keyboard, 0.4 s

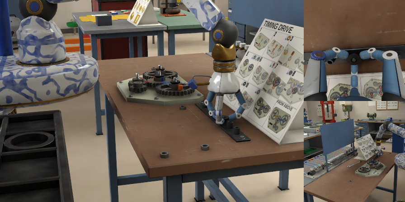R 192 444 1296, 0 100 0, 38 0 93, 29, tips 0 -24 132, 20 11 132, -19 11 132. Base. Camera 452, -1 28 96, 100 3 0

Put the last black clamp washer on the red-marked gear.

> a1 r15 x15 thumb 0 -2 1 index 1 1 2 middle -2 2 2
